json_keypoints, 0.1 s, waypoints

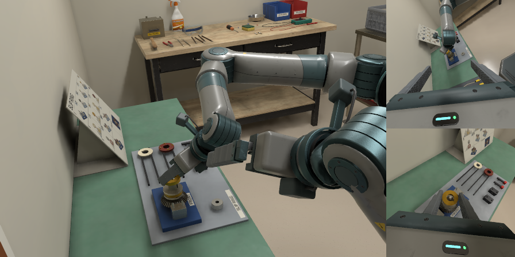R 661 -335 125, 34 -61 -71, -87 -49 0, 51. L 615 23 348, 2 -83 -56, -88 25 -40, 128. Base. Camera 863 439 685, -30 -83 -47, -92 38 -8
{"right": {"points": [619.3, -261.2, 210.6, 691.6, -317.3, 125.2, 629.5, -352.1, 125.2]}, "left": {"points": [612.7, 122.1, 415.6, 549.6, 41.6, 318.6, 680.4, 4.6, 377.2]}, "base": [0.0, 0.0, 0.000]}

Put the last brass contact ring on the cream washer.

{"right": {"points": [617.8, -261.8, 203.6, 687.1, -319.4, 118.4, 632.6, -350.6, 118.3]}, "left": {"points": [612.8, 122.9, 415.5, 549.9, 42.3, 318.4, 680.6, 5.3, 377.1]}, "base": [-0.2, 0.9, 0.000]}
